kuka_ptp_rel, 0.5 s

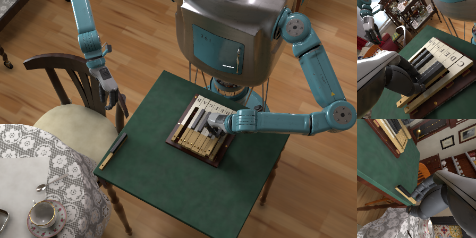R joints 98 79 -104 122 85 -28 -37, 477 -266 922, 41 -3 -91, 32 94 11, 22, tips 15 28 124, 21 65 125, 4 65 125. L joints 64 53 -68 121 89 -63 -32, 373 128 878, -3 1 -100, 2 100 1, 7, tips 15 -35 125, 21 -57 126, 4 -57 125. Torso joints 271. Base. Camera 1110 453 2406, -41 -27 -87, -49 87 -4

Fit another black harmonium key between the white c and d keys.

R: PTP_REL {A1 0.10, A2 0.07, A3 0.07, A4 0.09, A5 0.04, A6 -0.12, A7 0.03}
L: PTP_REL {A1 0.59, A2 -0.43, A3 -2.24, A4 -1.56, A5 0.49, A6 0.99, A7 -1.30}
L: GRIP(0.0)
